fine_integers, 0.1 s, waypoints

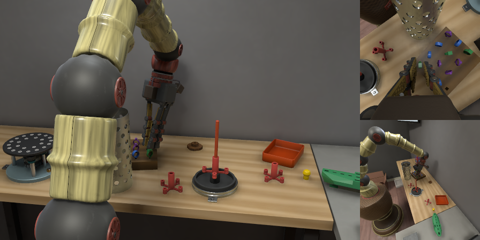R 583 -158 84, -20 23 -95, 76 65 0, 19. Base. Camera -527 -82 606, 91 -14 -38, -15 -99 0
58323,-15835,8440,-11975,-25937,-1828,1851,0,0,0

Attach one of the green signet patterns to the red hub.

58299,-15746,6052,-12043,-25943,-1887,1853,-7,2,-1
